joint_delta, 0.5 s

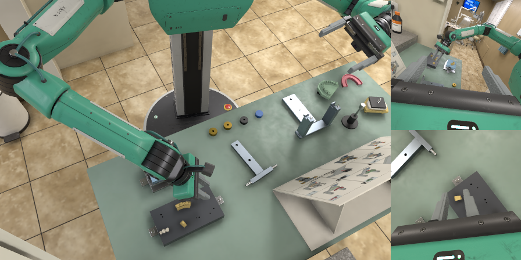R joints 94 35 -112 93 -71 42 -32, 639 -79 71, 9 50 -86, 98 -19 -1, 29. L joints -8 56 27 128 -48 59 -36, 430 294 331, 33 -94 -7, -92 -34 20, 110. Torso joints 667. Base. Camera 954 -160 899, -52 9 -85, 17 99 0

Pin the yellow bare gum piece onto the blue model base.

R486499510488510507462500
